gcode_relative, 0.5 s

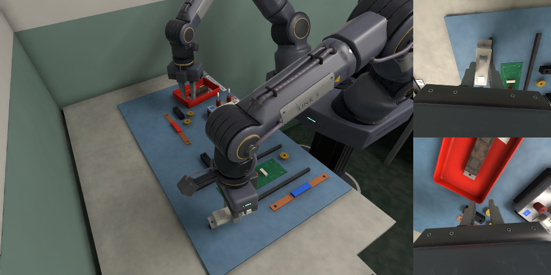R 497 -235 65, -1 0 -100, -66 75 0, 26. L 640 236 79, 0 0 -100, -19 -98 0, 25. Base. Camera 804 458 551, -34 -65 -68, -85 52 -6

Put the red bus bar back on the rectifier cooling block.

T1 G91 G1 X84.9 Y68.4 Z-17.0 A0.2 B-0.1 C41.4 S26.1
T2 G91 G1 X-80.3 Y-101.8 Z41.0 A-0.2 B0.0 C3.3 S0.2
